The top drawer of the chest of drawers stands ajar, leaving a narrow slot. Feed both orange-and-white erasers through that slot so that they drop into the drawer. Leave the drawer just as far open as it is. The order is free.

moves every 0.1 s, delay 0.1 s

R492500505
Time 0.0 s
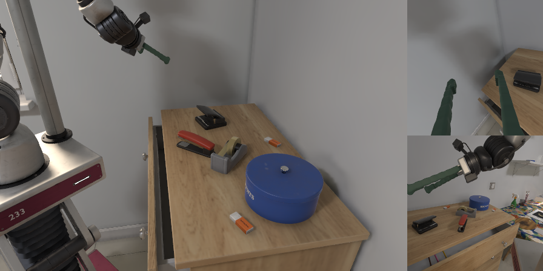C529 R455558504523550584589525461096e389464412

R500501502500500500500
R508504498
R516507493
R523510489499501500500
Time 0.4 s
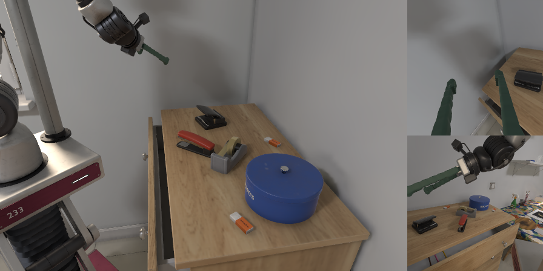C529 R455559504523550584589525461096e390464412

R530515486497502500500
R536519484495503501497
R540520483493505502500
R544521480491506502497
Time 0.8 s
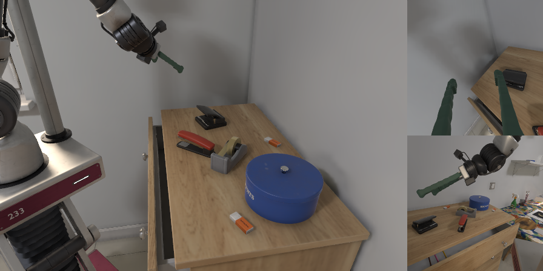C529 R470566497524555580587524457093e399466414

R544521479491506502500
R545521479491507502500
R544521479490507503500
R543521479490507503497e533517509
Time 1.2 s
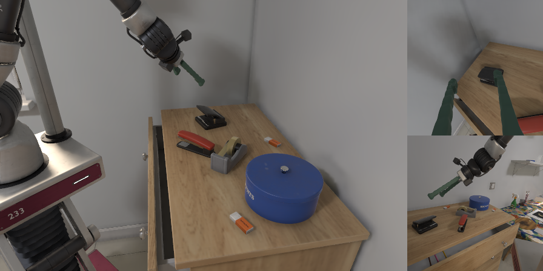C529 R490575488529566570582521446091e410470416

R544521479491507502500e533519512
R543520480491506502500
R542520480490506502500
R544521479490507502496
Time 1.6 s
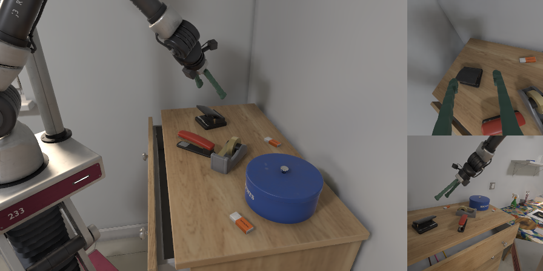C529 R510584478531576557576516437088e421476421

R543522480490507502500
R543523481490507502500
R541523482491507502500
R542525482491507502500
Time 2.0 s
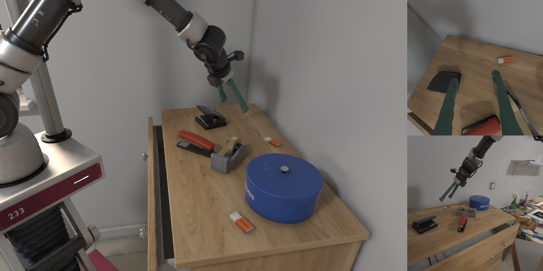C529 R530594469533585542568509428084e432487430

R541526484491506502500
R540528485491506502497
R535528489493505501500
R528527493496503500500
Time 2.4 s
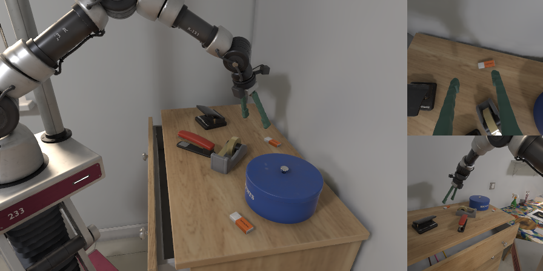C529 R548606462532591527562502421081e444504439

R522524496498502500500
R515520500
R509515502499501499500
R503509502
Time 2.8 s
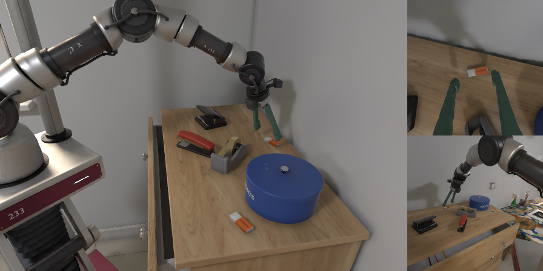C529 R557616460532592524560500420081e453518440

R501504502
hold
R499500501
hold
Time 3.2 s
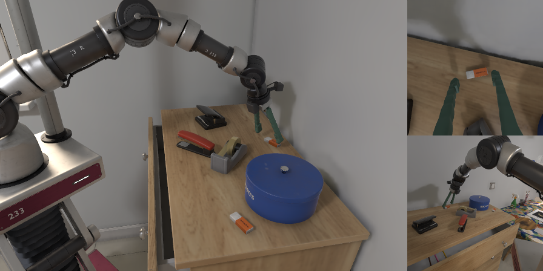C529 R558618460532592523559499420081e454521441

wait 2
R501502500
R505505500
R506509501501499500500
R504512502
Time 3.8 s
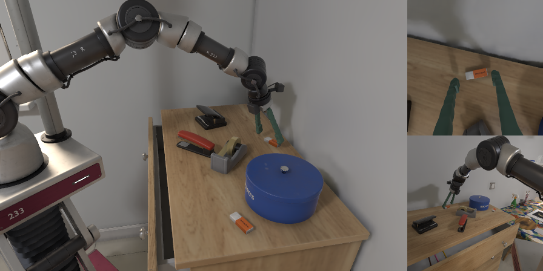C529 R560619460532592523559499420081e456523441

R502510502
R501506503
R500503503
hold
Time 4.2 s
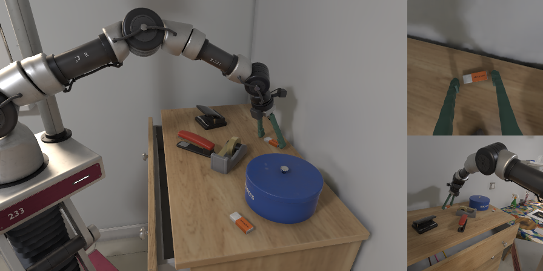C529 R562623461532592524560500420081e458527440

hold
R498499500500500500460
R498500500500500500460
R498500500500500500460
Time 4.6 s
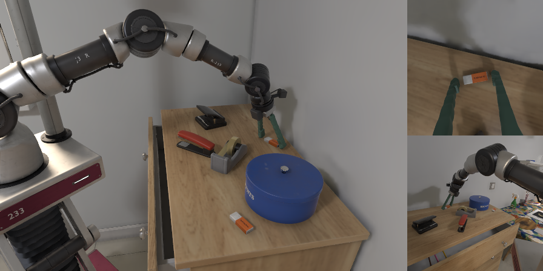C529 R562624461532592524560500420076e458528440

R498500501500500500490
R498499501500500500490
R498495501500500500490
R497488500
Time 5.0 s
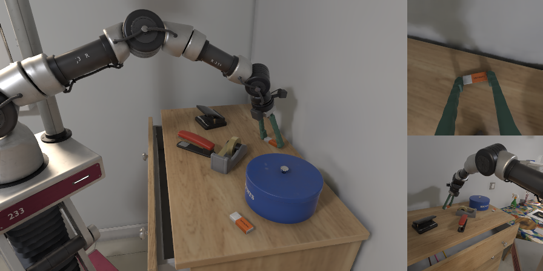C529 R562624461532592524560500420060e458528440

R496477499
R493467497499501500500
R488459491499502501500
R481456484499502501500e492477490
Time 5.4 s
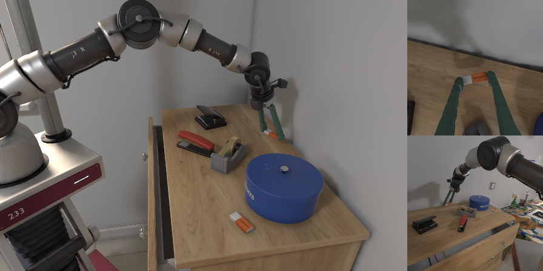C529 R560613460532592524559500420060e456522440

R474459476499503502500
R468466471499505503500
R464475467498506503500
R462481464498506504500
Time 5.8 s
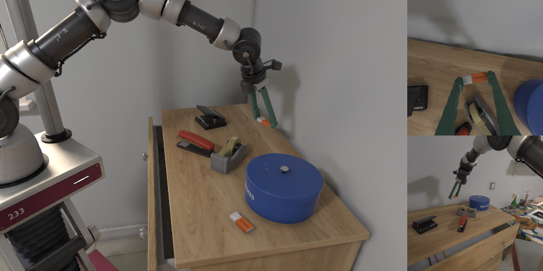C529 R549597449531593521555501416060e446505438

R461485463498506504500
R461489463498506504500
R460493462498506503500
R460495462498506503500
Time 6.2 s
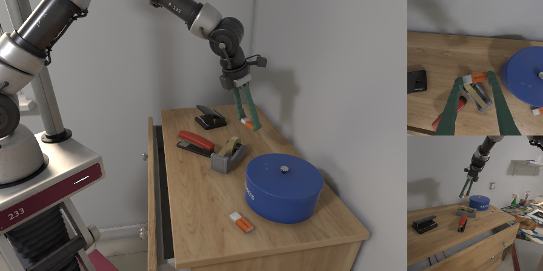C529 R533592433529594517547501412060e434490433

R461497462498506504500
R461498462498506504500
R460498461498506504500
R460497462498506504500e497493486
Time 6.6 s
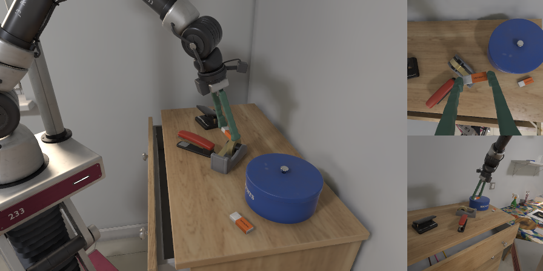C529 R516591416526596513539502408060e424480426

R460499461498506504500e498495487
R461501463497506503500
R461503462497506503500
R460505462498506503500
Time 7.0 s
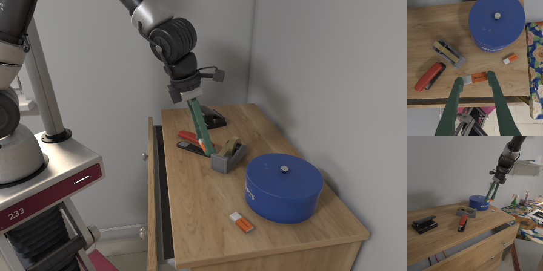C529 R499591399523597508530501405060e416474420

R461510463498506504500
R463515465498505504500
R466523468498505503500
R469529472499505502500
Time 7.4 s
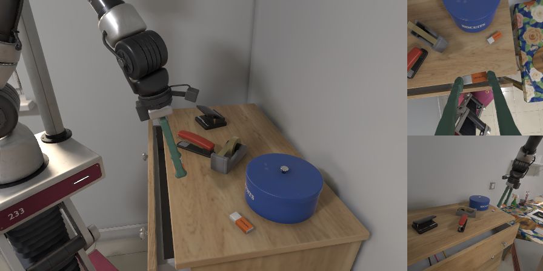C529 R483597383519598505523501403060e412471413

R477532479499504502500
R485533486
R491529493499501501500
R495524497
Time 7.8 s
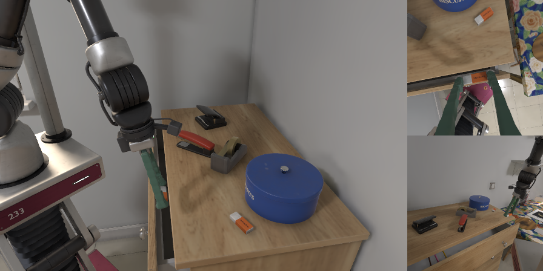C529 R475611374517598503518500402060e419473407

R498515499
R499508501
R499503501
hold
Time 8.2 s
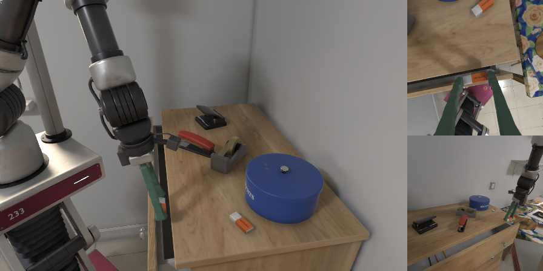C529 R474617373517599503518500402060e425477404

R499500502
hold
R499499501
hold
hold
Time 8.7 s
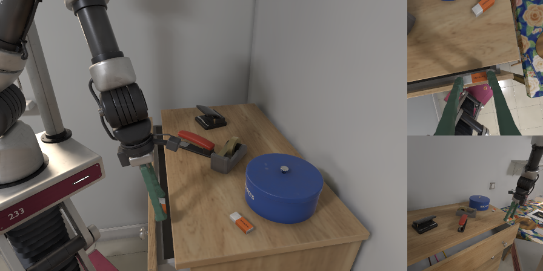C529 R474618374517598503518500402060e425477403

hold
R499499502
R498498502
R498498502
hold
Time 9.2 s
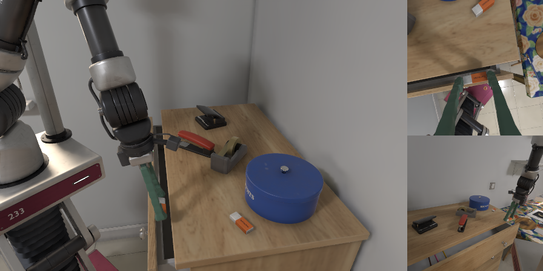C529 R474617374517598503518500402060e425477403

hold
hold
R499506502
R500513503
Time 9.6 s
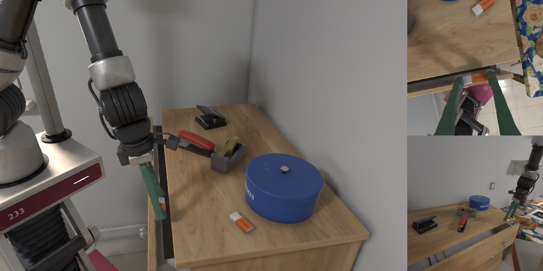C529 R474617374517598503518500402060e425476403

R500520502
R500525502
R500526502
R501525502501501500500e530524482
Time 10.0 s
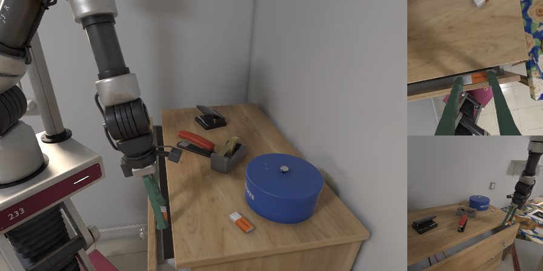C529 R475627375517599503518500402060e431480399

R500518502e526521488
R499512502500500500514
R499506502
R498503502500500499500
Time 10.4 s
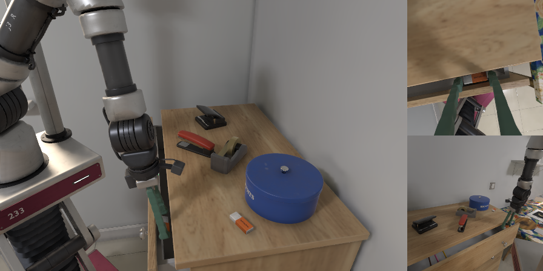C529 R475634375516599503517500402073e437485393

R498501501
R498500500
R498496501
R497490502
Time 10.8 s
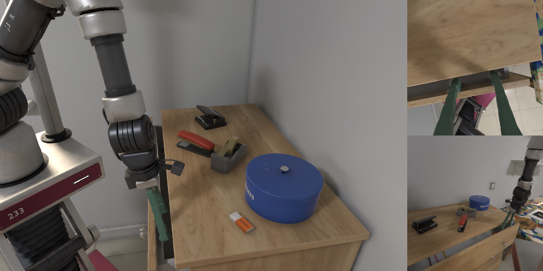C529 R475633375516599503517500402075e437485392

R496481501
R497472500500499499500
R505467499500498499500
R515465497500496498503
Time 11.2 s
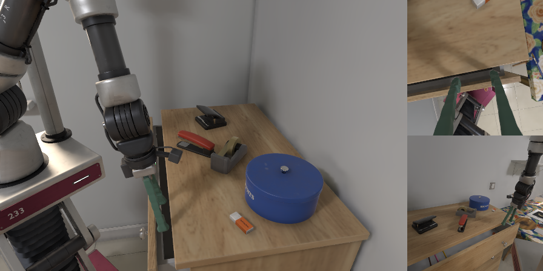C529 R475624374517598504518500402075e431481399

R530470493501492497500
R541477490502488496503
R547484487502486495500
R548488488502486494500
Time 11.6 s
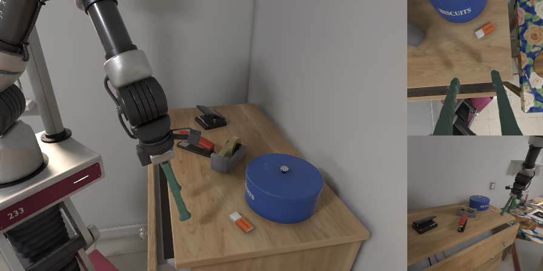C529 R490612371521597508532501405079e428478402

R548493489502486494500
R546498491502487494500
R541505494502488494500
R534510497502490495503
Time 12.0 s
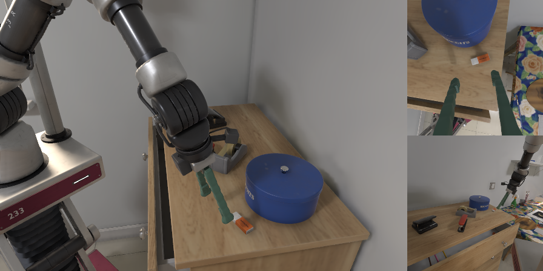C529 R510610366525595516550501414079e437485396

R524514500501494496500
R515515502500497497500
R508512503500499498500
R503506502
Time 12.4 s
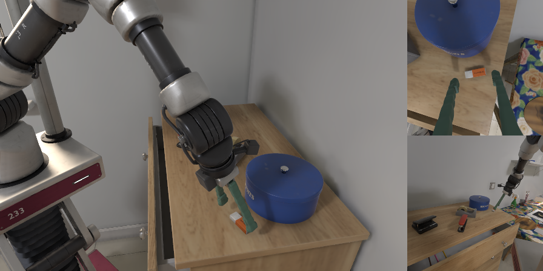C529 R520617366527594520558500418082e445493390

R500503502
hold
hold
hold
R500502502
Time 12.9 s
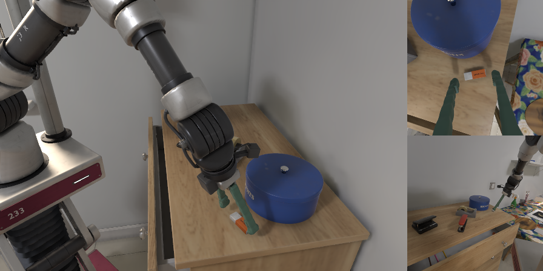C529 R521618366528594520558500418082e446494390

R501506503
R502510503
R503511503501501499500
R502509503
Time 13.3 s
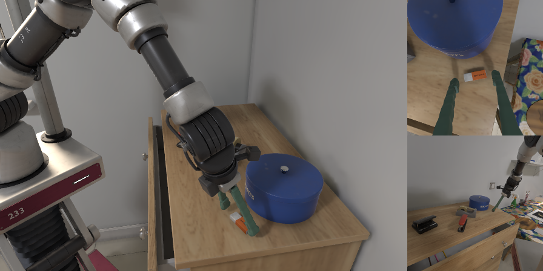C529 R521621367528594520558500418082e447496390

R500505502
R500501502
R499500501
R499500501
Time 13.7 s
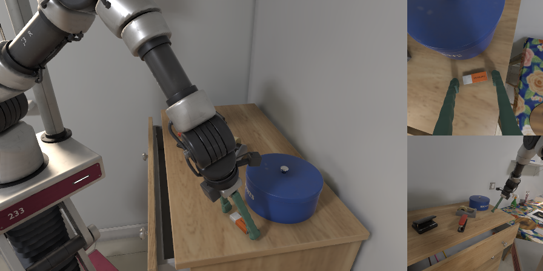C529 R522624367529594520557500418082e449498389

R499500501500500500460
R499499501500500500460
R498499501499500500460
R498499501499500500460
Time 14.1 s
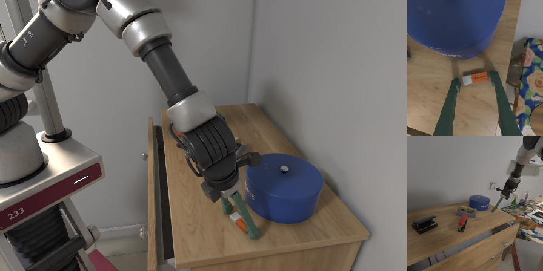C529 R523624367528594520557501418066e449498389

R499498501500500500490
R499495500500500500490
R496490500500500500490
R490482501500501500500
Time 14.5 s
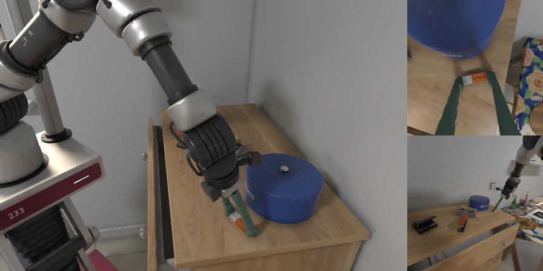C529 R522623367528594520557500418060e449498389

R483476501500503501500
R470478504499507503500
R458484507498511505500e489488516
R451491509497514506500e489489518
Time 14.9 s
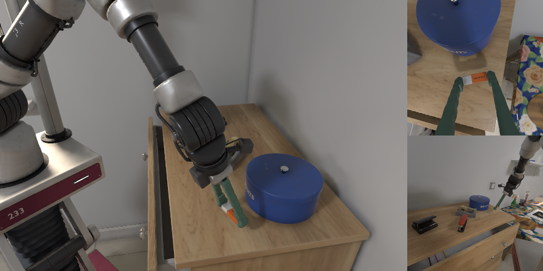C529 R515615367528594518552501415060e442490392

R449496510497515506500e490491517
R449499510498514506500e492493515
R451501510498513506500
R457504509498512506500
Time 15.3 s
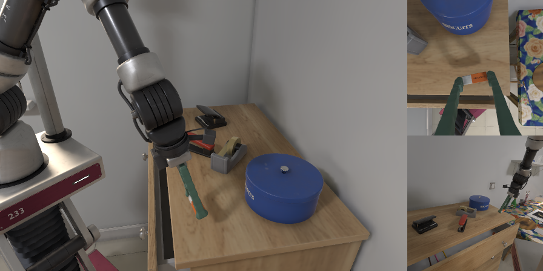C529 R494613371523597509534501406060e431480401

R463506508498510505500
R471507506499507503500
R479508505499504502500
R487507503
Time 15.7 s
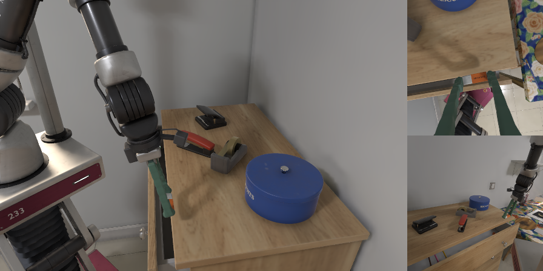C529 R478615374518598504519500402060e425476405

R494505502
R497503501
hold
hold
